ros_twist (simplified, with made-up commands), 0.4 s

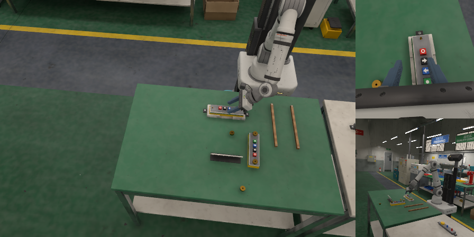R 427 -211 90, -2 -67 -75, -100 3 0, 49. Base. Camera 1262 -396 1206, -55 -6 -83, -11 99 0

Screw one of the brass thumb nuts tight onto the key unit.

twist: {linear: {x: 0.104, y: 0.023, z: 0.010}, angular: {x: 0.68, y: -0.05, z: -0.15}}
gripper: {position: 0.042}
cmd_vel: {linear: {x: 0.000, y: 0.000}, angular: {z: 0.000}}
